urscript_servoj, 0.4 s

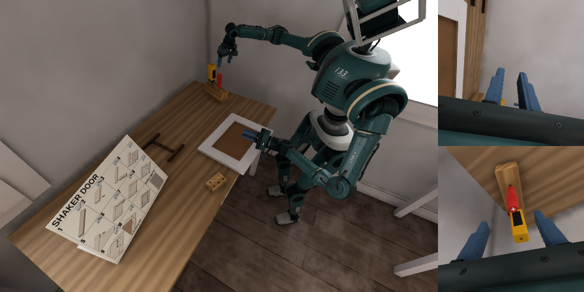R joints 69 66 -58 87 67 -98 72, 499 -480 1083, 14 -21 -97, 83 55 0, 72. L joints 20 35 -71 107 -75 -38 17, 447 19 962, 86 -51 4, -4 1 100, 22. Torso joints 491. Base. Camera 670 745 1719, -8 -65 -75, -99 10 2
servoj([1.2026, 1.1553, -1.0131, 1.5193, 1.1637, -1.7067, 1.2495]) # right
rq_move(88) # right
servoj([0.3472, 0.6124, -1.2476, 1.8708, -1.3143, -0.6656, 0.2955]) # left
rq_move(204) # left
set_torso([0.491])
set_base([0.000, 0.000, 0.0000])

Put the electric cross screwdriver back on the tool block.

servoj([1.1918, 1.1646, -1.0064, 1.5720, 1.1805, -1.7238, 1.2930]) # right
servoj([0.3470, 0.6124, -1.2476, 1.8712, -1.3131, -0.6661, 0.2940]) # left
set_base([0.000, 0.000, -0.0001])
